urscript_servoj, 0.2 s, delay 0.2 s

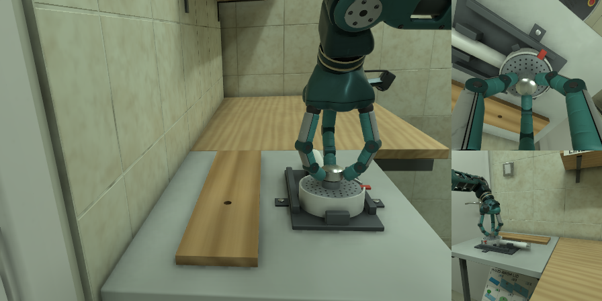R joints -22 2 91 -39 -97 -86, 384 51 870, -1 1 -100, -26 97 1, 31, tips 0 -24 153, 20 11 152, -21 12 152. Torso joints 828. Base. Camera 358 556 1064, 34 -89 -31, -94 -35 -4
servoj([-0.3877, 0.0330, 1.5921, -0.6887, -1.6965, -1.5088])
rq_move(201)
set_thumb([0.000, -0.024, 0.153])
set_index([0.020, 0.011, 0.152])
set_middle([-0.021, 0.012, 0.152])
set_torso([0.828])
set_base([0.000, 0.000, 0.0000])

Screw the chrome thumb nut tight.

servoj([-0.2998, -0.1446, 1.7784, -0.4508, -1.0940, -2.3871])
rq_move(192)
set_thumb([0.000, -0.027, 0.153])
set_index([0.022, 0.012, 0.152])
set_middle([-0.023, 0.013, 0.152])
set_base([0.000, 0.000, -0.0004])
